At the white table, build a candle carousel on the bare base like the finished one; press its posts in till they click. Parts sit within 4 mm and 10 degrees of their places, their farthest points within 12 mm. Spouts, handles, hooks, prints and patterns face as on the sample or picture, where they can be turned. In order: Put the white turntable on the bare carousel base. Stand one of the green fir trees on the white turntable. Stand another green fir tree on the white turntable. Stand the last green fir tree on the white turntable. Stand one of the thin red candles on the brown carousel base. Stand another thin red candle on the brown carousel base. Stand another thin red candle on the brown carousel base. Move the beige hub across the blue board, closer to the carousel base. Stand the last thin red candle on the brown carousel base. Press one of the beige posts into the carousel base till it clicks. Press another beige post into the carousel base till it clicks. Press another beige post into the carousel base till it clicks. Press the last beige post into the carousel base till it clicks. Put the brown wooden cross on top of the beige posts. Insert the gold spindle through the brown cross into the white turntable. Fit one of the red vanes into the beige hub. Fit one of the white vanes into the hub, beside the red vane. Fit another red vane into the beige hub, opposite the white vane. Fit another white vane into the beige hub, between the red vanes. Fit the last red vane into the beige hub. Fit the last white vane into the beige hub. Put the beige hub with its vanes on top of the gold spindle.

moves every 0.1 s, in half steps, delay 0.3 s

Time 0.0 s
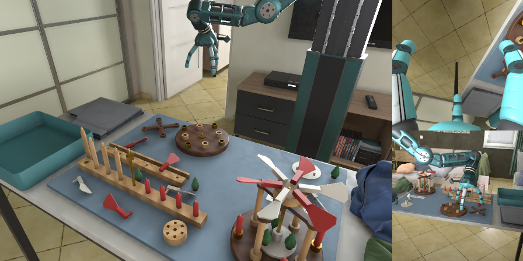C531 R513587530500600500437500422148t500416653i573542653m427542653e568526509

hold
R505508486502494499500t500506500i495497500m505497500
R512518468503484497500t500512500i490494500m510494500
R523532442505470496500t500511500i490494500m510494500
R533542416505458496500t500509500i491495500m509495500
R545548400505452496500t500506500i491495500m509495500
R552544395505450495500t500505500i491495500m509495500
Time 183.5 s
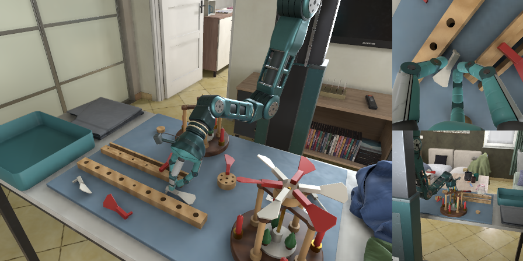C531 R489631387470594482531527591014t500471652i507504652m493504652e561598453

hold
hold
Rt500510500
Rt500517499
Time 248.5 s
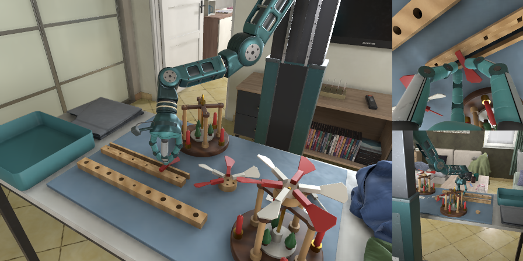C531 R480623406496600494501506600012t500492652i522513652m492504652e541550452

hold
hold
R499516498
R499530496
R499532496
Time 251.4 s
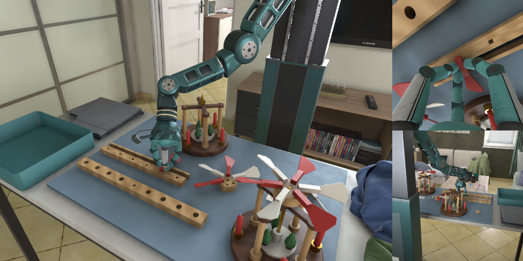C531 R480629405496600494501506600008t500492652i518511654m493504653e539548451

R517482495511458509500
R521488494513444511500i461477466
R525492491514434513500
R526494491512432513500
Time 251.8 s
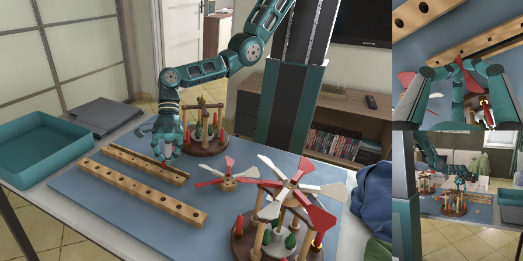C531 R483623405493600497483502599004t500495650i517510652m495503651e542550451

R526496491509432512500
R527494493509432510500
R527494493509432510500
R529496492506432509500
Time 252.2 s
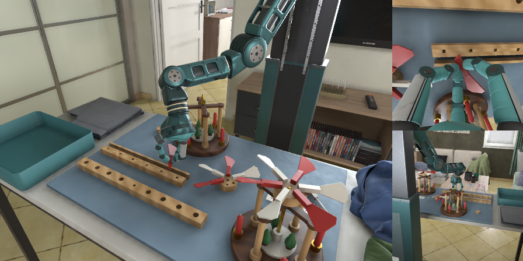C531 R488621403483599500439490579004t500495650i517510652m495503651e544550449

R528498490505432509500
R529498492505432511500
R529496492503432512500
R528496490501432512500
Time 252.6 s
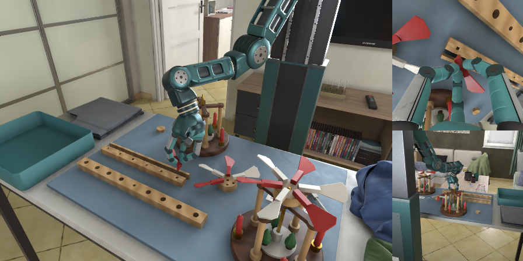C531 R493620401477597494410481539004t500495650i517510652m495503651e546550447

R530498488500432515500
R530498490498432517500
R530496490498432517500
R530494490498432515500
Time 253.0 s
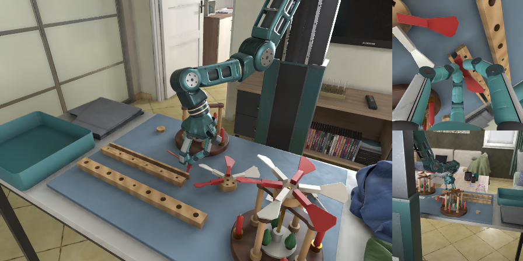C531 R500620399473595483405471491004t500495650i517510652m495503651e551553447

R532494487500432515500
R532494487500432516500
R532494487500432516500
R532494489502430514500
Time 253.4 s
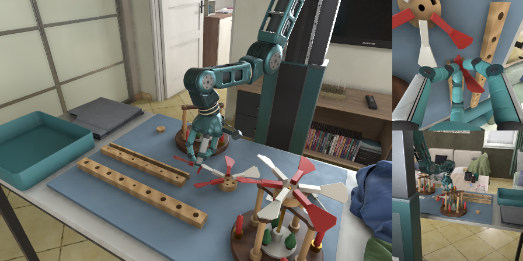C531 R506619397474591468424461448004t500495650i517510652m495503651e558556449

R532494489503430512500
R534496487503432512500
R532498487503432512500
R532498487505430511500
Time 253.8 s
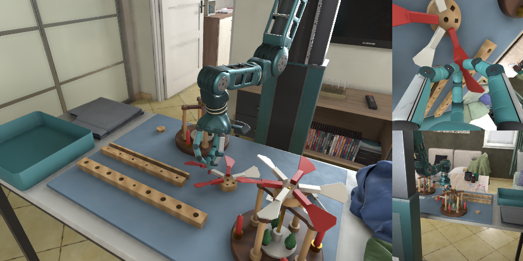C531 R513617394484589458464455418004t500495650i517510652m495503651e563558450

R532502487506430509500
R529504486508432508500
R527508486513432511500
R525508487516432512500
